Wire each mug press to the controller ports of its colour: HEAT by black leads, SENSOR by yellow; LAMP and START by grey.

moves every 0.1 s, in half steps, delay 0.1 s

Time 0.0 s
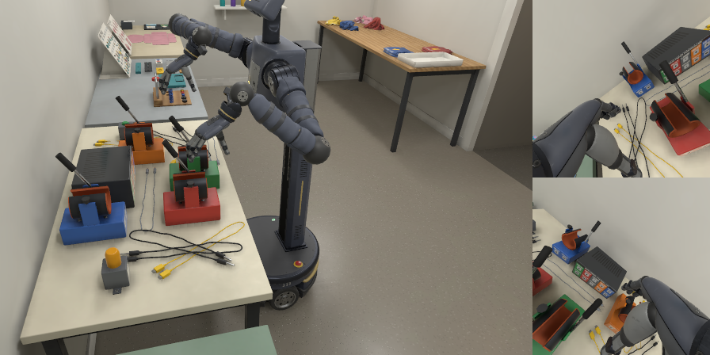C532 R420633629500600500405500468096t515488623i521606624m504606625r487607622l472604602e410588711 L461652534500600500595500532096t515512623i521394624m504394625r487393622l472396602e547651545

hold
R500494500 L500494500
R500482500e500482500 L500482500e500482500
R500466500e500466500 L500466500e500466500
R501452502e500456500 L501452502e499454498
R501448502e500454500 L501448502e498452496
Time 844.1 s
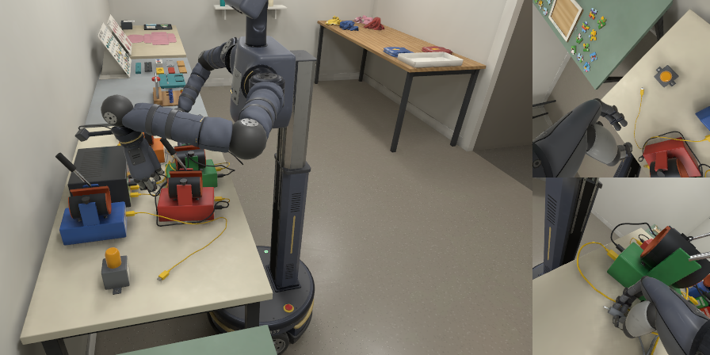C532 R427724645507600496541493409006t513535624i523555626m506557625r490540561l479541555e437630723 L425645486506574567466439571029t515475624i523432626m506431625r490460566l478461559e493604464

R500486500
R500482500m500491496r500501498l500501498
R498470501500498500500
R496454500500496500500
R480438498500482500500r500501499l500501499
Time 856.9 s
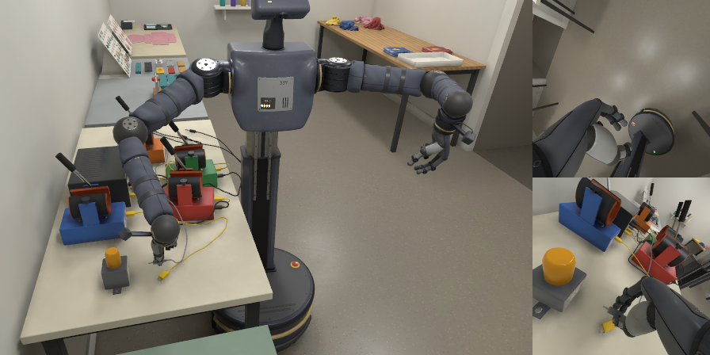C532 R425713477491600498478500598006t514535624i524556626m507557625r490543556l478542551e408626513 L619645514434574512426439472029t515475624i523432626m506431625r490460566l478461559e646604580

R441524484499508498500
R453516488500504500500
R473506492500502500500
R488502497
R492500497
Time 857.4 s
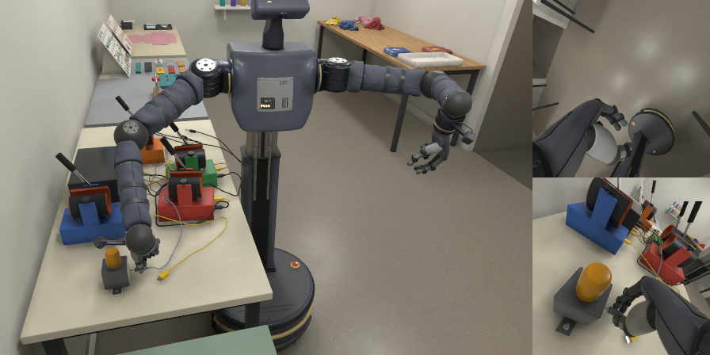C532 R415717474493600499483500598006t514535624i524556626m507557625r490543556l478542551e409628513 L619645514434574512426439472029t515475624i523432626m506431625r490460566l478461559e646604580

R490500498
R491500500
hold
hold
hold
R492500497t503524491i498487495m498489495
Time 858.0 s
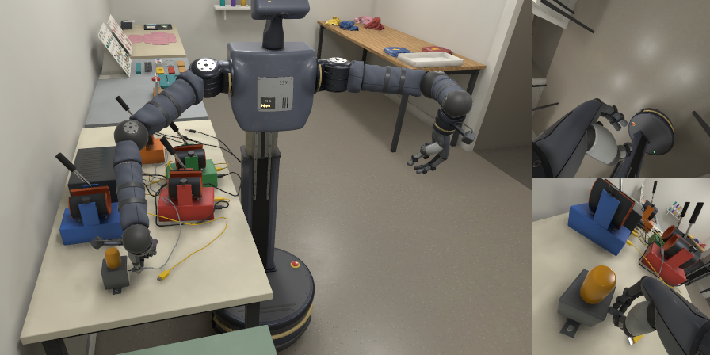C532 R413717474493600499483500598006t514535624i523556626m507557625r490543556l478542551e409628513 L619645514434574512426439472029t515475624i523432626m506431625r490460566l478461559e646604580

R487500495500502500500t503524490
R484500494m499489494
R484500494500502500500t504524490m500488494
R485500496
R489500496498502501500
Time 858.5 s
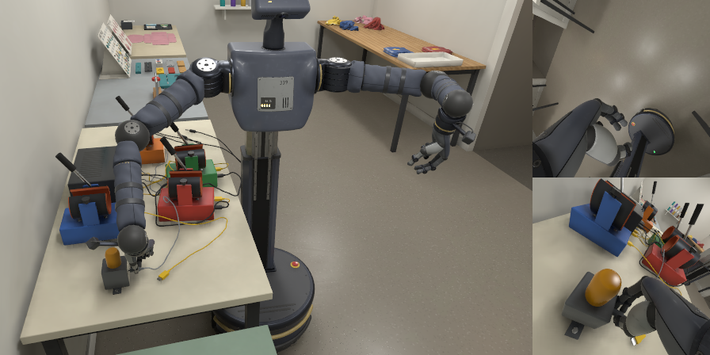C532 R411717473493600500484499599006t513536624i525556626m506557625r490543556l478542551e409628513 L619645514434574512426438472029t515475624i523432626m506431625r490460566l478461559e646604580

hold
Ri496486494
hold
hold
R492502497501498502500t503512496i498493497m500494497
R495502498501496502500t501500500i501500500m500499500
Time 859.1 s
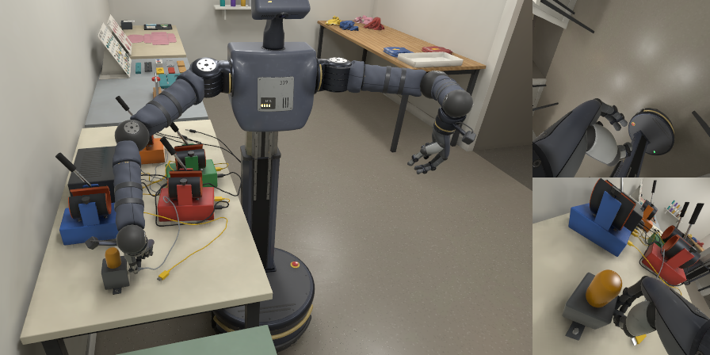C532 R411717473493600499484500599006t512536624i524555626m506557625r490543556l478542551e409628513 L619645514434574512426438472029t515475624i523432626m506431625r490460566l478461559e646604580

Rt500499500i501502500m500502500
R497500497t500498500i500503500m500503500
R501500497t501497500i500504500m500504500
R506500499t501493500i500510500m500507500r500499502l500499501
R514502503498502501500t502495500i499507500r501497503l501498505
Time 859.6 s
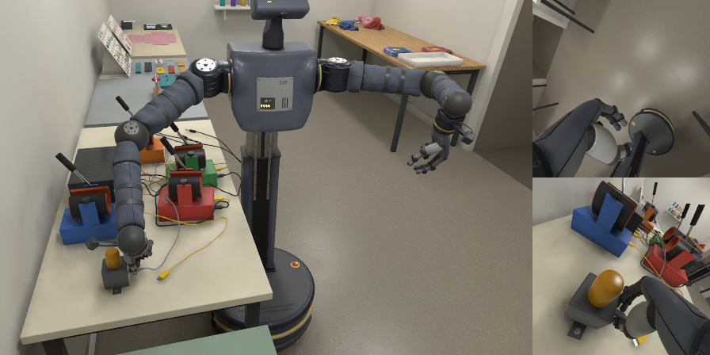C532 R410717473492600499483499599013t513532624i525560626m506561625r490543556l478542551e409628513 L619645514434574512426439472029t515475624i523432626m506431625r490460566l478461559e646604580

R523506508498506501500m500503500r500498506l500499503
R533510510501512502500r500499504l501498505
R537510510501516502500t501506500i500494499m500496500r500500507l501499505
R532508508499518503500i500493499m500495500
R520504506499516503500m500495500
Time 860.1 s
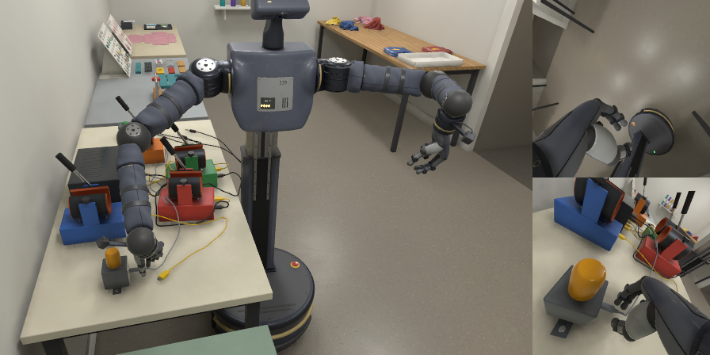C532 R418719475491600500492500600018t514530624i524563626m506564625r490540564l479539558e410630513 L619645514434574512426439472029t515475624i523432626m506431625r490460566l478461559e646604580

R510502502500510500500t500505500i500495500m500495500l500500501
R500502500500504500500t500504500i500496500m500495500
Rt500504500i500496500m500495500
R497500499t500505500i500495500m500494500
R497500499t500505500i500496500m500494500
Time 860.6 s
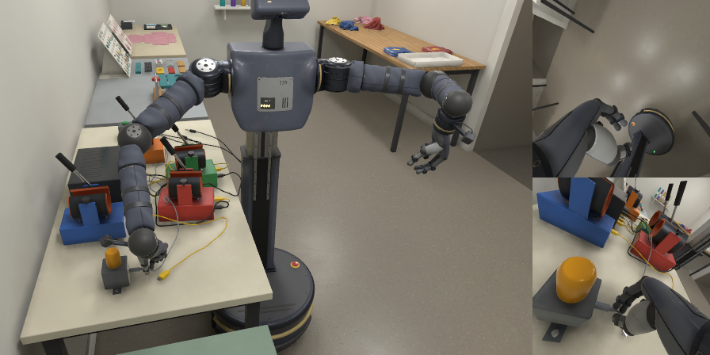C532 R419720475490599500499500600004t515537624i524555625m506556626r490540566l479539560e411631513 L619645514434574512426439472029t515475624i523432626m506431625r490460566l478461559e646604580

R496498500t500505500i500495500m500494500
R493498499t500506500i500495500m500493499
R488498498t500507499i500495499m500493498
R486498497i499499499
R483498496t502512496i498494498m499492496r500500499l500500499
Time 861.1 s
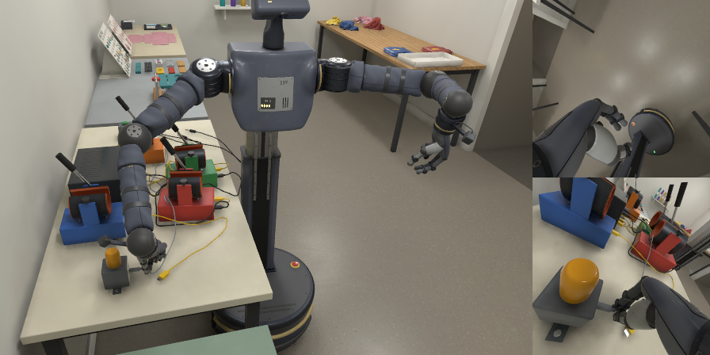C532 R418719475490599500499500600000t514540626i525551626m507552627r490540566l479539560e411630513 L619645514434574512426438472029t515475624i523432626m506431625r490460566l478461559e646604580

R481498495t503520492i497490496m498488493r500500497l500500497
R481498495t504526488i496487495m497485491l501500497
R479496496r500500497
R476494495r500500497l501501498
Rl501501498
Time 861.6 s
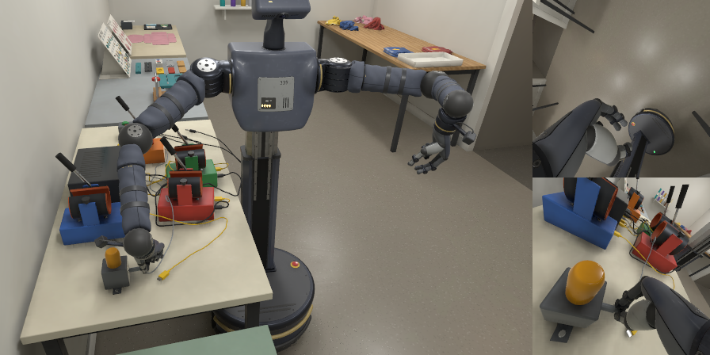C532 R417719474491600500498500600000t513542624i524551626m509551626r490540562l479539556e411631513 L620645514434574512426438472029t515475624i523432626m506431625r490460566l478461559e646604580

Rr500500497l500500498
R483496496r500500497l500500498
R488496498l500500498
Rr500501497l500501498
hold
hold
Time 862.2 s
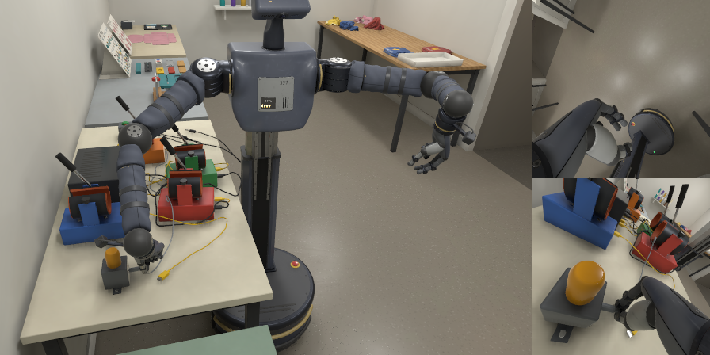C532 R417719475490600500499500600000t513542624i523551626m509551626r491541558l479540553e411631513 L619645514434574512426438472029t515475624i523432626m506431625r490460566l478461559e646604580

Rr499501499l500501499
R488496498t504524490m496486493
R496496500t504516494i498493497m497491495r500500501l500500501
R503494503t503500498i501508501m498503498r500499504l500500503
R505494502t503489500i501510500m499512499r500499508l501497505
R505496502t502487500i501516501m499513499r500499507l501498506
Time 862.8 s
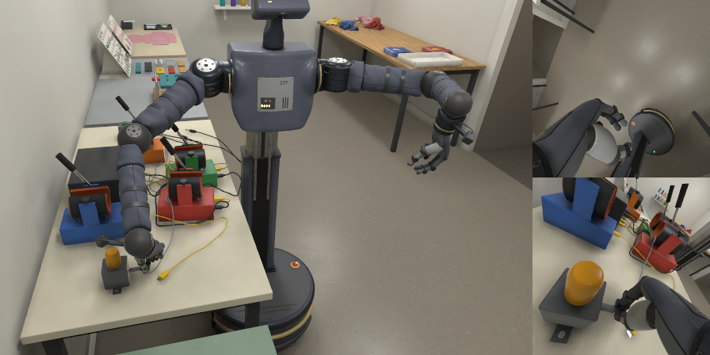C532 R417719475490599500499500600000t514541624i524553626m507553626r490541559l478541554e410630513 L619645514434574512426439472029t515475624i523432626m506431625r490460566l478461559e646604580

R505496502t501487500i500509499m499511500
R505496502t500494500m500504500r500500502l500500502
R509496500t499499500r500500501l500500501
R510498502m500499500r500500501l500500501
Ri500499500m500499500
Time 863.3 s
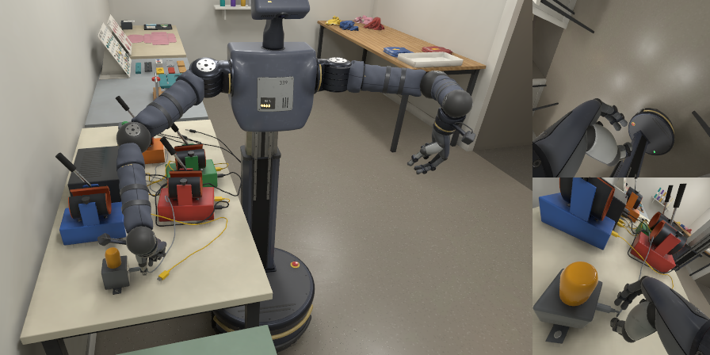C532 R419718475489599500499500600021t515529624i524564625m506565625r490540565l479539559e410630513 L619645514434574512426439472029t515475624i523432626m506431625r490460566l478461559e646604580

Rt500501500
hold
Rt500505500i500496500m500495500
hold
Ri500496500m500495500
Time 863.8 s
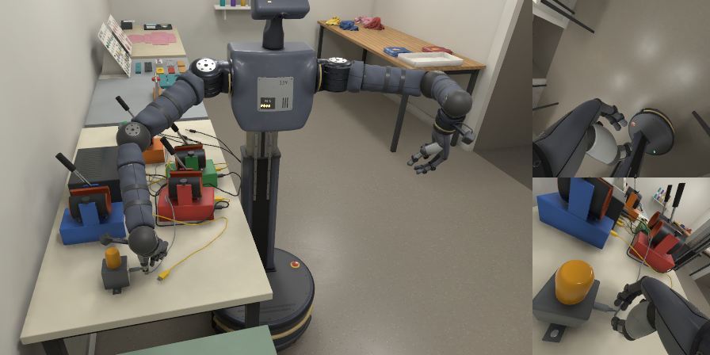C532 R420718475490599500499500600013t515533624i524561625m506561625r490540566l479539560e410630513 L619645514434574512426439472029t515475624i523432626m506431625r490460566l478461559e646604580

Rt500504500i500496500m500495500
Rt500504500i500496500m500495500
Rt500504500i500496500m500495500
Rt500504500i500496500m500495500
Rt500504500i500496500m500495500
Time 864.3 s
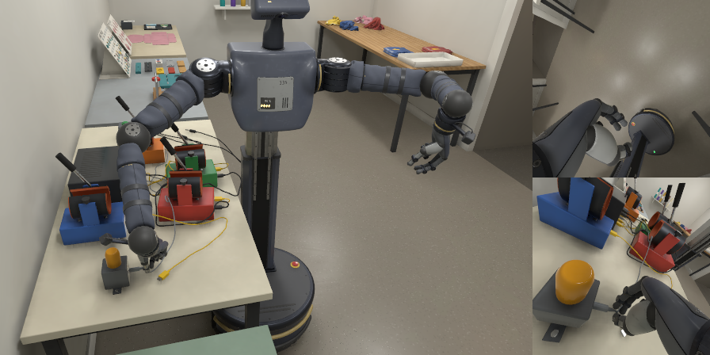C532 R420718475490599500499500600002t515537624i524556625m506554625r490540566l479539560e410630513 L619645514434574512426439472029t515475624i523432626m506431625r490460566l478461559e646604580

Rt500505500i500495500m500495500
Rt500505500i500495500m500495500
Rt500507499i499494499
Rt500508499i499494498
Rt500508498i498496499m500497498
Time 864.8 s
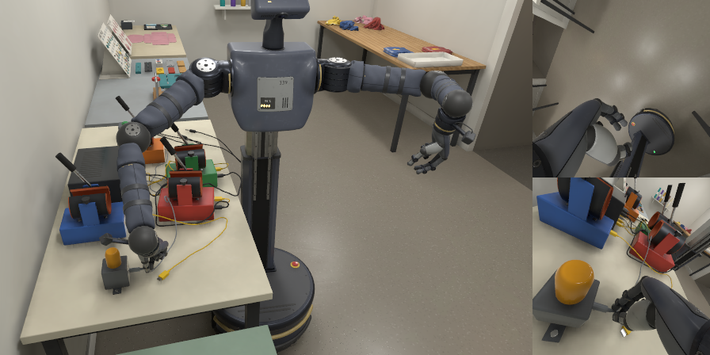C532 R420718475490599500499500600000t516540626i525552626m506549626r490540566l479539560e410630513 L619645514434574512426439472029t515475624i523432626m506431625r490460566l478461559e646604580

Rt501516494i497492497m499493496r500500498l500500498
Rt502524490i496487495m498489494r500500497l501500497
Rt502527488i496486494m498488493
Rr500500497l501501497
Rr500500497
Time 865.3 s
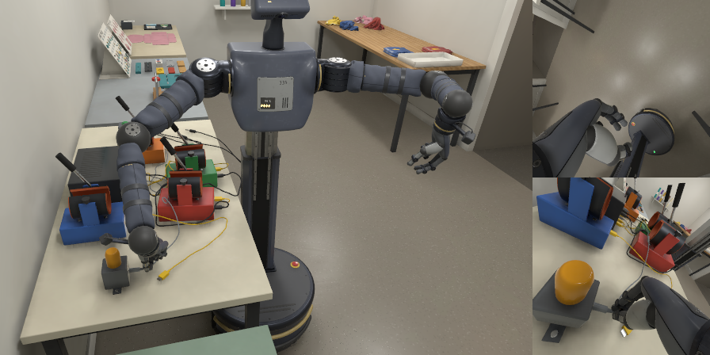C532 R420718475490599500499500600000t517542625i524551626m507546625r490540563l479539557e410630513 L619645514434574512426439472029t515475624i523432626m506431625r490460566l478461559e646604580

R497500499t501525489l500500498
Rr500500497l500500498
R497500499l500500498
R496500500r500501497l500501498
Rt501523490i496488495m498492495l500501498
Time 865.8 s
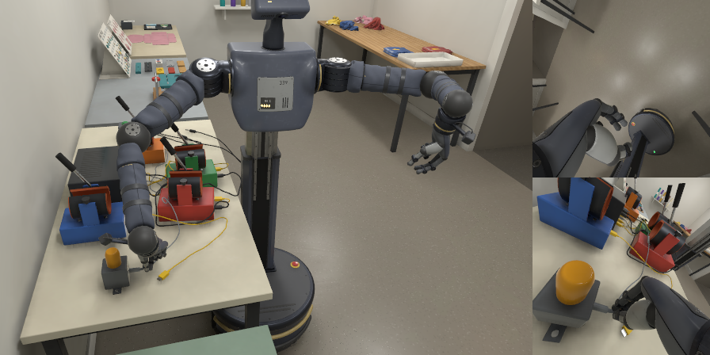C532 R419718475490599500499500600000t517542625i524551626m507546625r490540559l479540553e410630513 L619645514434574512426439472029t515475624i523432626m506431625r490460566l478461559e646604580

Rt501525489i496487495m498491495r500501498
Rl500501499
Rr499501499l500501499
hold
R495502498r499501499
R489502496r500502499
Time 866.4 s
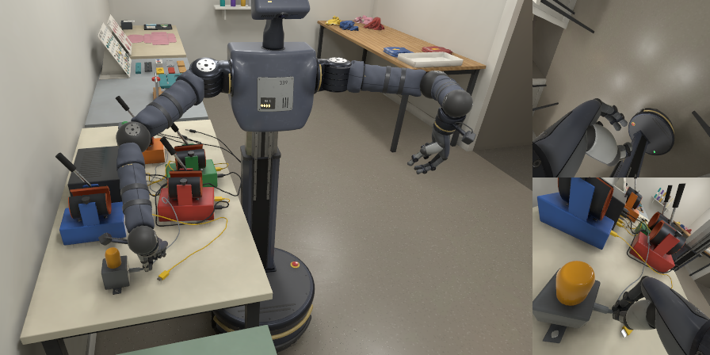C532 R419718475490599500499500600000t516542625i523550626m507545625r490542557l478542551e410630513 L619645514434574512426439472029t515475624i523432626m506431625r490460566l478461559e646604580

R485500496
R482500495
R478502494
R475502493
R473502492
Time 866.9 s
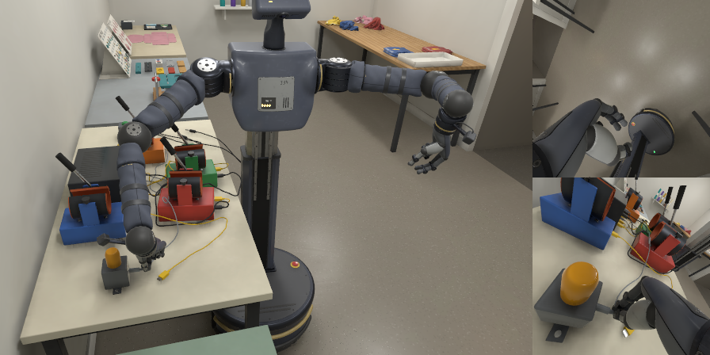C532 R418718475491600500498499600000t516543625i523550626m507545625r490543556l478542551e410630513 L620645515434574512426438472029t515475624i523432626m506431625r490460566l478461559e646604580

R473502492
hold
hold
R474504491
hold
hold
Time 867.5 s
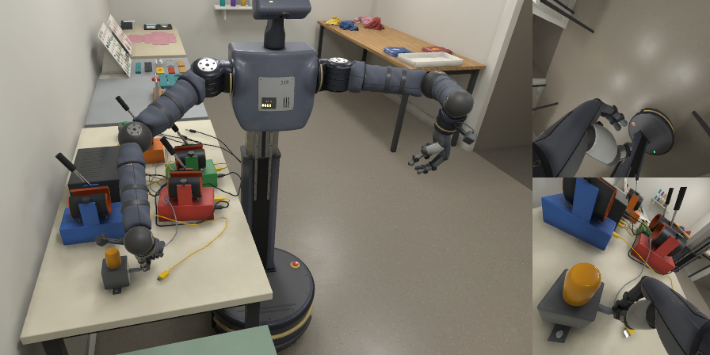C532 R418718475491600501498499600000t515544625i523550626m507545625r490543556l478542551e410630513 L620645515434574512426438472029t515475624i523432626m506431625r490460566l478461559e646604580

R473502494
hold
R474504496
R475504498
Rm498491494
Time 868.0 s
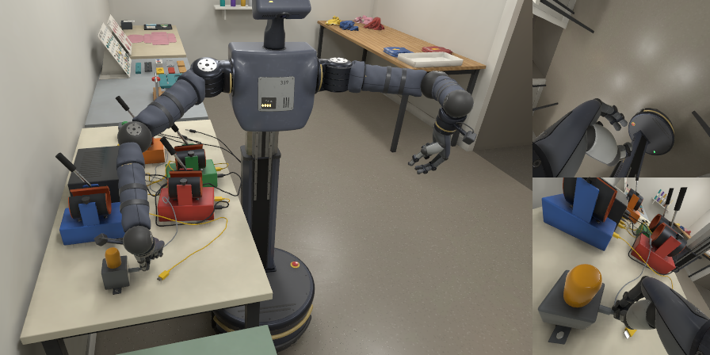C532 R417718475491600500498499600000t515544624i523550626m507545625r490543556l478542551e410630513 L620645515434574512426438472029t515475624i523432626m506431625r490460566l478461559e646604580

R475504498
hold
R478502499
hold
hold
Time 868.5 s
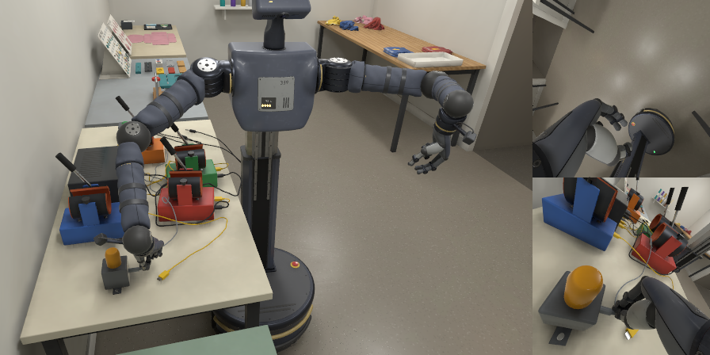C532 R417718475491600500498500600000t514545624i523550626m505546624r490543556l478542551e409630514 L620645514434574512426438472029t515475624i523432626m506431625r490460566l478461559e646604580

Rm500490494
hold
R481504497t504520491
R494504501t503512494i499494497m500497497r500499502l500499501
R503502503t501495499i501507500m501510500r500498505l501499503
R505502502t500484500i502514500m501519501r500496507l501498507
R503502503t500482501i501517501m501518502r500498507l501499505
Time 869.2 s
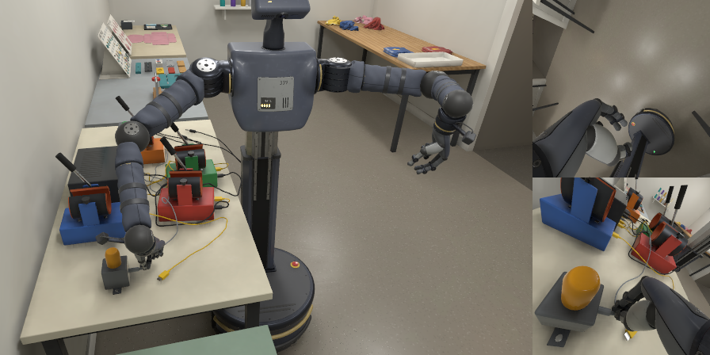C532 R417718476490599500499500600000t514544622i523551625m506554624r490541560l479540554e409629514 L619645514434574512426439472029t515475624i523432626m506431625r490460566l478461559e646604580

R503498503t502479502i501519500m501512501l500499502
R503496501t502487501i499508500m500504500r500501503l500500502 L503500503
Rt501497501i499501500r500500502
Rt500502500
R500500500t500504500i500498500l500500501
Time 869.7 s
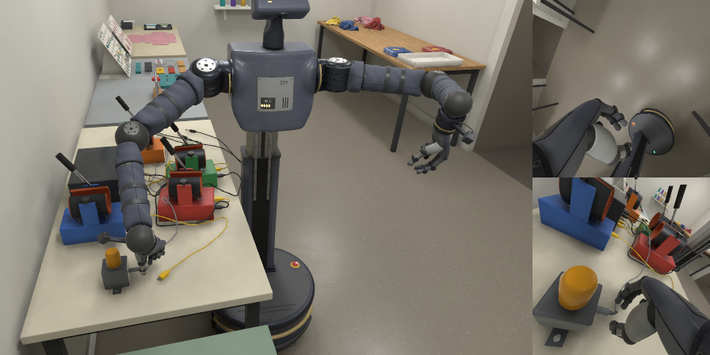C532 R418718476489599500499500600027t515524625i524567626m506565625r490540566l479540558e409629514 L619645514434574512426439472029t515475624i523432626m506431625r490460566l478461559e646604580

L497500499
hold
L500500500
R501496502500494500500t500498500i500503500m500503500
R506490504500484500500
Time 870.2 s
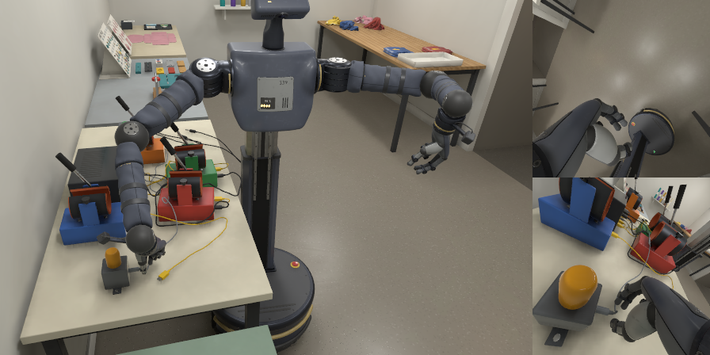C532 R418718476490599500498500600023t515527624i524566625m506566625r490540566l478539559e409629514 L619645514434574512426439472029t515475624i523432626m506431625r490460566l478461559e646604580

R514482507500472500500m500503500e492478497
R522474510500460500500
R530472513500452500500
R536476517500446500500
R538484518500444500500
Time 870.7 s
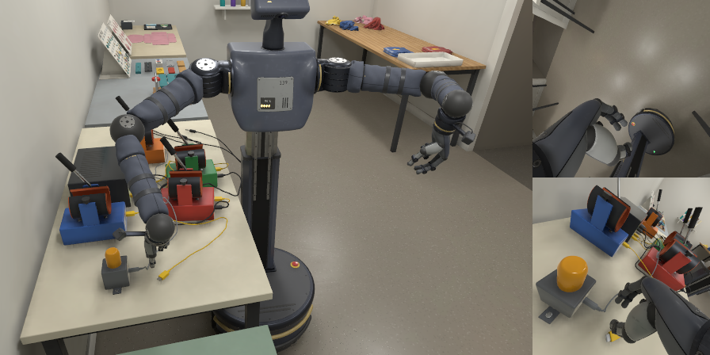C532 R423712478490599496465500594029t515525624i524569625m506569625r490540566l478539559e406624514 L619645514434574512426439472029t515475624i523432626m506431625r490460566l478461559e646604580

R543490518500442500500
R542496517500446500500
R539498516500450500500
R532500514502460499500
R522500510502472499500
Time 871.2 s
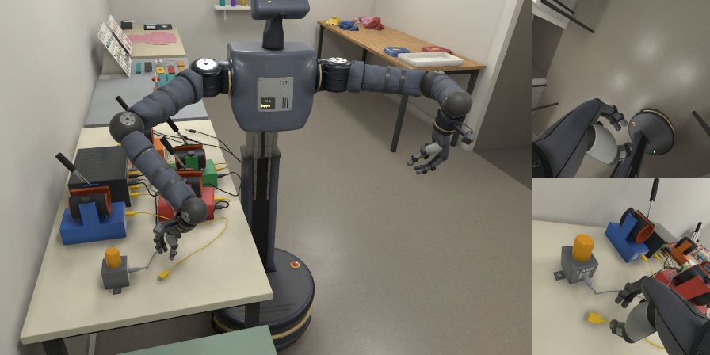C532 R435710483494599492422500563029t515525624i524569625m506569625r490540566l478539559e407622513 L619645514434574512426439472029t515475624i523432626m506431625r490460566l478461559e646604580

R513500505500484500500
hold
hold
hold
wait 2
R492510491500498500500
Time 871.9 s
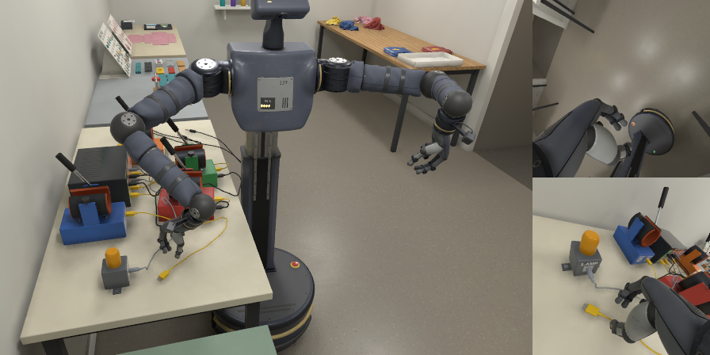C532 R437710484494599491418500557029t515525624i524569625m506569625r490540566l478539559e407622512 L619645514434574512426439472029t515475624i523432626m506431625r490460566l478461559e646604580

R483522477500496500500
R478532468500494500500
R478536468500494500500
R482536477
R488534488501496502500
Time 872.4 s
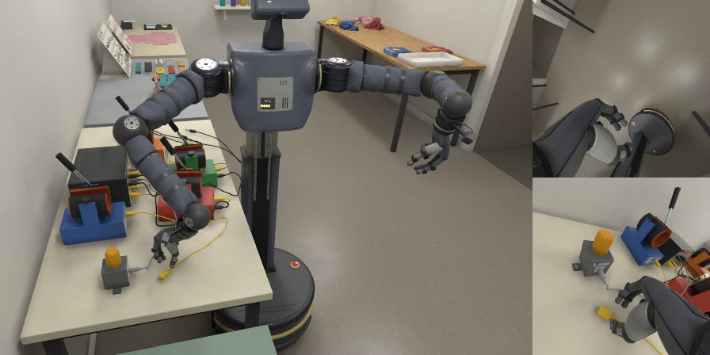C532 R432717477495599492416500554029t515525624i524569625m506569625r490540566l478539559e410625511 L619645514434574512426439472029t515475624i523432626m506431625r490460566l478461559e646604580

R495528493
R499524498
R502520499
R500516500t500505500i500495500m500496500
R498510501t500506500m500495500
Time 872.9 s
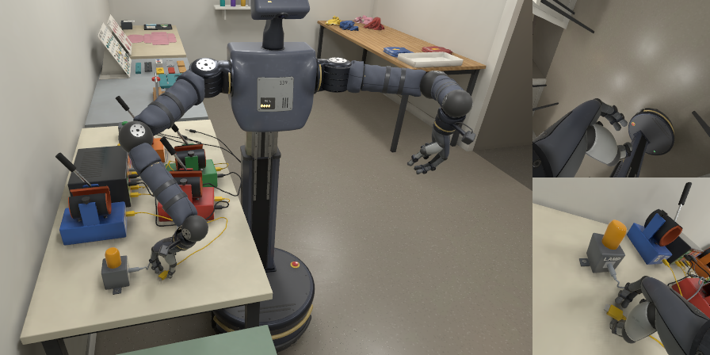C532 R431724476494599492415499553029t515525624i524569625m506569625r490540566l478539559e413628511 L619645514434574512426439472029t515475624i523432626m506431625r490460566l478461559e646604580

R500506500i500495500
Rt500505500i500494500m500496501
Rt500505500i500495500m500496501
Rt500505500i500494500m500496501
R500506500499500498500t500500499i500499499m500495500
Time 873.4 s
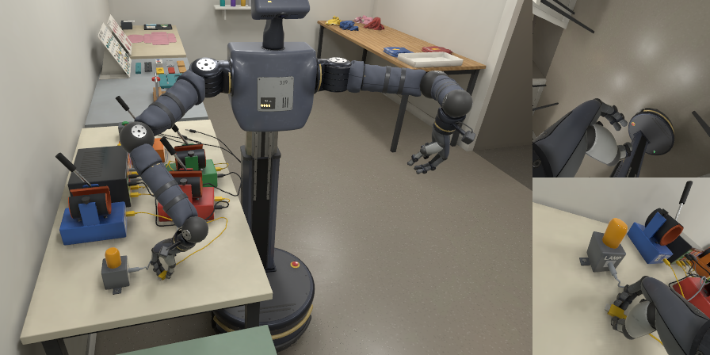C532 R431724476494599492415499553016t515531625i524561626m506563625r490540566l478539559e413629511 L619645514434574512426439472029t515475624i523432626m506431625r490460566l478461559e646604580

Rt500508498i499496499m500498499
Rt502520493i498491497m500493497r500501498l501500499
Rt503531488i497486495m499489495r500500497l501500497
Rt504532486i497484493m499487494
Ri497483493r500500497
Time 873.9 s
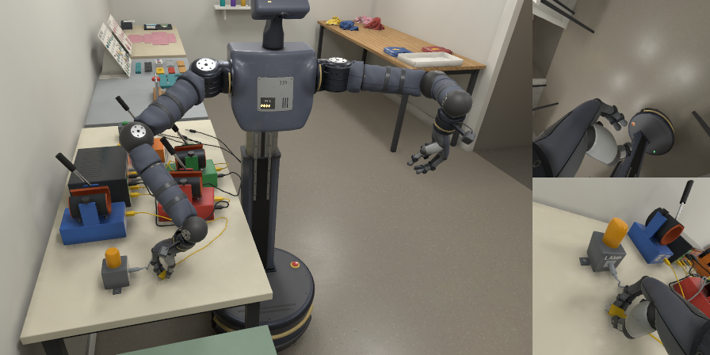C532 R431725476494599492415500553013t515533624i524560626m506561624r490540564l479540558e413629511 L619645514434574512426439472029t515475624i523432626m506431625r490460566l478461559e646604580

Rr500500497l500500498
Rt504530487l500500498
R500500500r500500497l500501498
R500492500
R500484500r500501497l500501498
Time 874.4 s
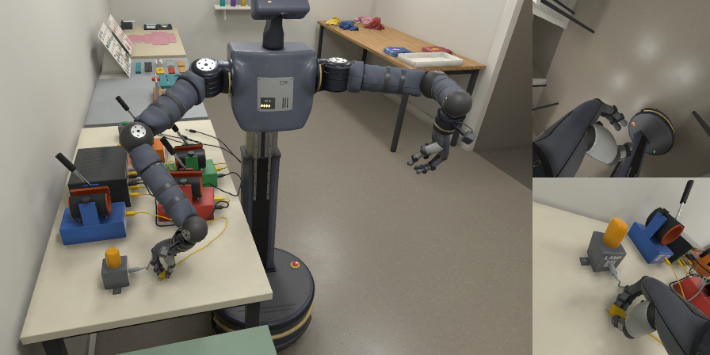C532 R431724476494599492415500552012t515534624i523560625m506561624r490540560l479540554e413628511 L619645514434574512426439472029t515475624i523432626m506431625r490460566l478461559e646604580

R500476500
R501466502
R502454504497498499500r500501498l500501498
R507438517497486497500
R513422529495472493500
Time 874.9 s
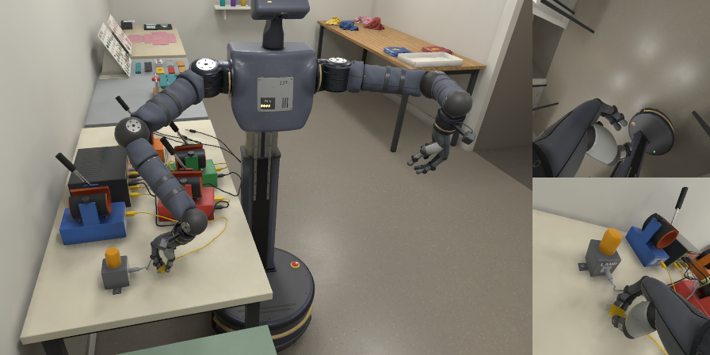C532 R431717476495599491415500552012t515534624i523560625m506561624r490541557l478541552e409624512 L619645514434574512426439472029t515475624i523432626m506431625r490460566l478461559e646604580

R517414545491460489500r499502499
R521412554489452485500e435448550
R523412558493448483500e434450559
R525416557495448483500e437460566
R523424553495452483500e444466568
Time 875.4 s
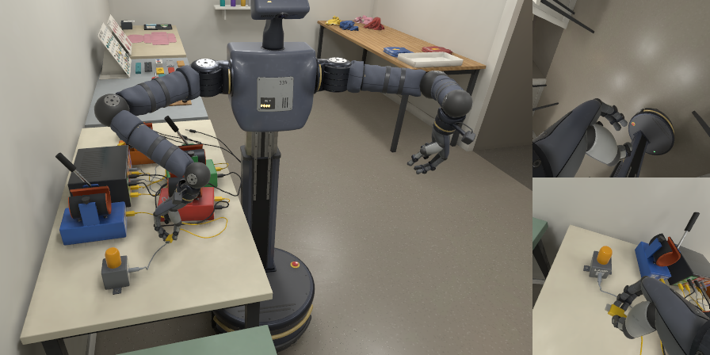C532 R437694488510598484402513517012t515534624i523560625m506561624r490543556l478542551e393611523 L619645514434574512426439472029t515475624i523432626m506431625r490460566l478461559e646604580

R520434546495456485500
R514450533499466487500
R509468520501478493500
R506484508
R503496501499498498500
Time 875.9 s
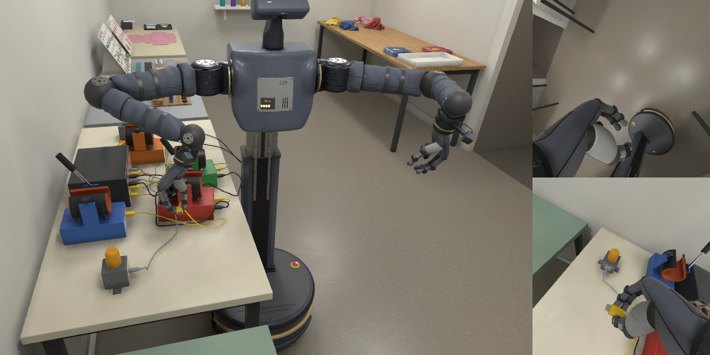C532 R442678499528595488405525482012t515534624i523560625m506561624r490543556l478542551e382605538 L619645514434574512426439472029t515475624i523432626m506431625r490460566l478461559e646604580

hold
hold
hold
B500500498
B500500492
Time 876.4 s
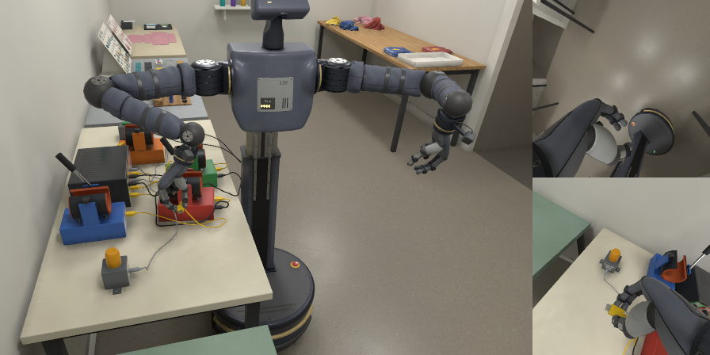C532 R442678499528595488405526480012t515534624i523560625m506561624r490543556l478542551e382605539 L619645514434574512426439472029t515475624i523432626m506431625r490460566l478461559e646604580

R500500500 B500500484
B500500476
B500500468
R496500502 L497498499 B500500461
B500500454
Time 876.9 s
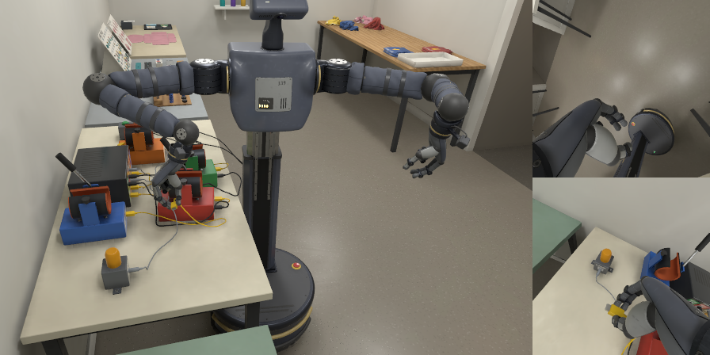C532 R435678503527595486404526487012t515534624i523560625m506561624r490543556l478542551e378605548 L613645507435574516425438477029t515475624i523432626m506431625r490460566l478461559e644604571

L497500499 B500500447
B500500441
B500500436
B500500432
R499500503 B500500427
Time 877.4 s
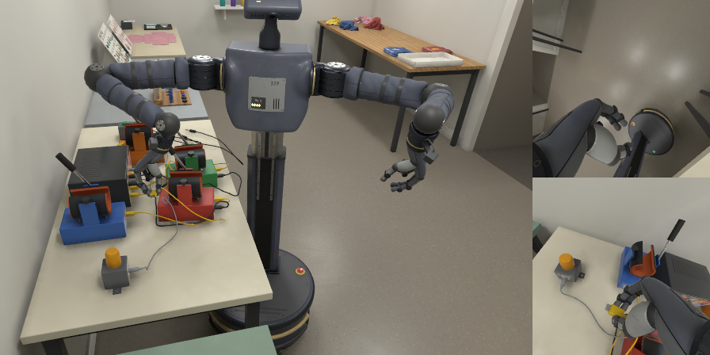C532 R416678520524595481404526507012t515534624i523560625m506561624r490543556l478542551e369605576 L590645487439574529421438493029t515475624i523432626m506431625r490460566l478461559e634604543

B500500423
B500500420
B500500419
L498500501 B500500417
B500500416
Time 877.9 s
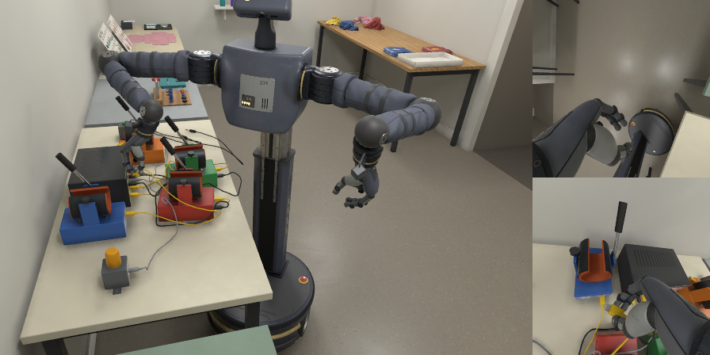C532 R395678550517595474410526534012t515534624i523560625m506561624r490543556l478542551e366605617 L553645468450574545423439516029t515475624i523432626m506431625r490460566l478461559e611604509

B500500416
L500498500 B500500417
B500500418
B500500421
B500500424
